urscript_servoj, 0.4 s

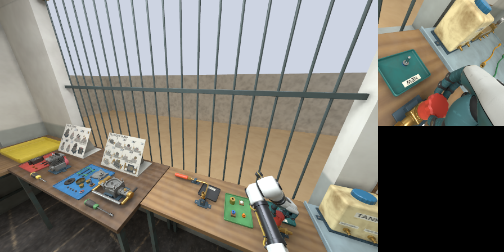R joints 27 20 80 -20 -102 77, 477 -475 124, 0 0 -100, -1 -100 0, 34, tips 16 22 124, 24 71 125, 6 71 125, -10 40 62, -21 40 56. Torso joints 412. Base. Camera 89 -10 735, 93 -7 -35, -7 -100 0
servoj([0.4748, 0.3443, 1.4039, -0.3413, -1.7842, 1.3427])
rq_move(164)
set_thumb([0.016, 0.022, 0.124])
set_index([0.024, 0.071, 0.125])
set_middle([0.006, 0.071, 0.125])
set_ring([-0.010, 0.040, 0.062])
set_little([-0.021, 0.040, 0.056])
set_torso([0.412])
set_base([0.000, 0.000, 0.0000])

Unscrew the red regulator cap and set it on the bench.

servoj([0.1806, 0.6438, 1.7435, 0.2446, -1.3830, 0.6950])
rq_move(205)
set_thumb([0.017, 0.045, 0.117])
set_index([0.023, 0.058, 0.123])
set_middle([0.006, 0.060, 0.122])
set_ring([-0.010, 0.041, 0.057])
set_little([-0.021, 0.040, 0.052])
set_base([0.000, 0.000, -0.0002])
